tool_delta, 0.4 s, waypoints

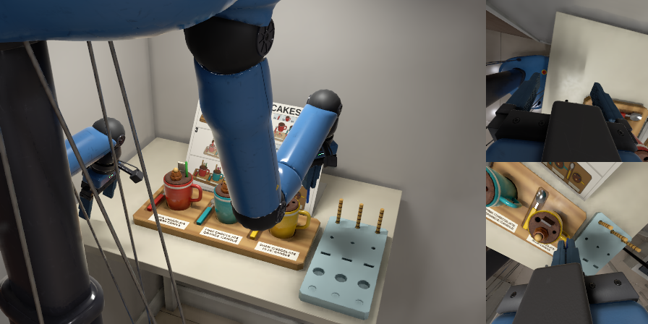R 183 663 1028, -5 99 13, 92 -1 40, 6. L -358 741 1029, -27 96 10, 34 0 94, 94. Base. Camera 843, 1 51 86, 100 -3 0

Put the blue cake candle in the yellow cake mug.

R521474499501500501501 L499500500500500500500 B500500500
